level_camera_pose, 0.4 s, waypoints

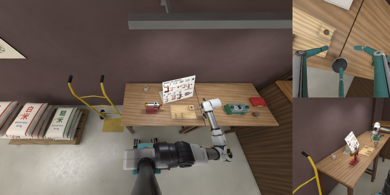R 638 1021 416, 23 95 22, 97 -21 -11, 100, tips 0 -56 199, 49 28 200, -49 28 199. Base. Camera 1165, -1 87 49, 100 1 0
R659755354523595522597479489100t500500500i500500500m500500500 B500500500

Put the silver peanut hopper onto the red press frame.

R666758338529595495594470483100
